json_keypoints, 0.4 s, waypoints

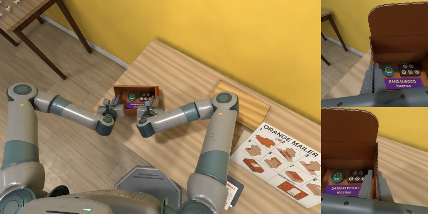R 593 -66 119, 80 -4 -60, -9 -99 -6, 14. L 590 143 120, 80 7 -59, 13 -99 6, 2. Base. Camera 182 -162 1042, 37 6 -93, 7 -100 -4
{"right": {"points": [496.5, -61.6, 190.4, 594.2, -49.4, 119.6, 591.0, -83.5, 117.6]}, "left": {"points": [493.8, 135.4, 190.8, 591.4, 132.2, 120.2, 588.5, 154.3, 118.8]}, "base": [0.0, 0.0, 0.000]}

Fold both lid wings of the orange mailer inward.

{"right": {"points": [486.4, -71.6, 267.9, 559.5, -54.1, 172.8, 559.6, -88.2, 172.7]}, "left": {"points": [491.1, 135.7, 186.5, 589.9, 133.4, 117.6, 587.4, 153.2, 116.3]}, "base": [-0.2, 0.6, 0.001]}
